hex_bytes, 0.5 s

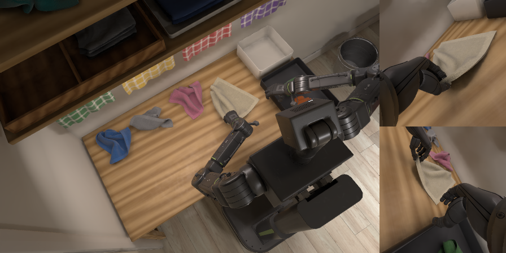R 287 1383 676, -1 100 0, -92 -1 39, 42, tips 12 12 104, 17 66 105, 3 67 105, -11 67 102, -23 69 92. L 82 1436 589, -4 100 8, 39 9 -92, 5, tips 14 -30 104, 18 -48 106, 3 -48 106, -11 -42 102, -24 -43 92. Base. Camera 2288, -9 93 36, 100 10 0

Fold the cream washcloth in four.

7F8AB69EA7977F09E97AA800800800800800800800800800800800800800800800800800800800800800FFF800800800800800800800800800800800800800800800800800800
